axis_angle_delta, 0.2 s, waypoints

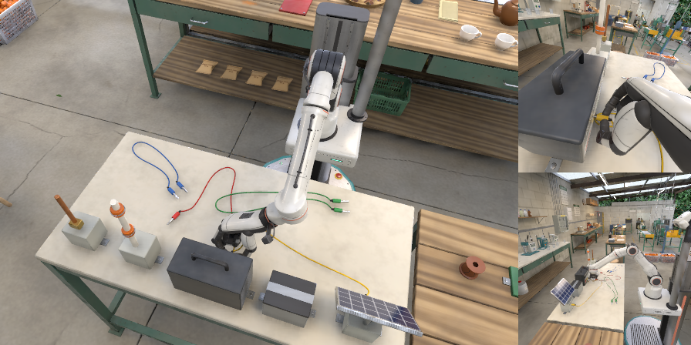R 741 -167 895, 41 -9 -91, -20 -98 0, 0, tips 23 51 154, 26 80 156, 9 64 89, -14 61 79, -31 59 72. Base. Camera 1211 27 1985, -60 -14 -79, -26 96 3

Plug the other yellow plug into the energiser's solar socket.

position: 1.3 0.0 0.1; rotation: -0.42 -0.20 0.89 0.2; thumb: 0.6 2.2 -1.2; index: 0.5 -2.2 -1.4; middle: 0.0 0.0 0.0; ring: 0.0 0.0 0.0; little: 0.0 0.0 0.0
base: 0.0 0.0 0.0
